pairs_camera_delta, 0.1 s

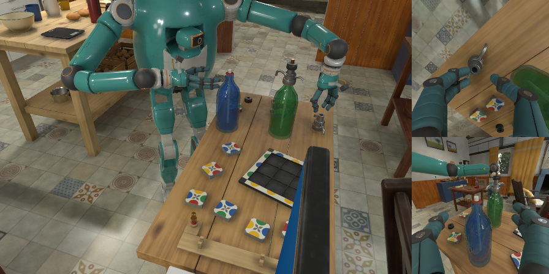R 17 -222 1098, 97 -9 24, 25 55 -80, 116, tips 0 -67 145, 12 66 147, -12 66 146. L 456 -118 1195, -1 81 59, -88 28 -39, 35, tips 0 27 145, 12 -26 147, -12 -26 147. Base. Camera 708, 1 -81 -59

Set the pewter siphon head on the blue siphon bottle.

R: position x=-8 y=+30 z=+16 rotation rx=-0.5 ry=-1.0 rz=+1.4 grip=+1 thumb thumb_x=+0 thumb_y=+0 thumb_z=+0 index index_x=+0 index_y=+0 index_z=+0 middle middle_x=+0 middle_y=+0 middle_z=+0 | L: position x=+1 y=+0 z=+0 rotation rx=-0.1 ry=+0.0 rz=-0.1 grip=+1 thumb thumb_x=+0 thumb_y=+0 thumb_z=+0 index index_x=+0 index_y=-1 index_z=+0 middle middle_x=+0 middle_y=-1 middle_z=+0 | base forward=+0 left=+0 turn_left=+0.0
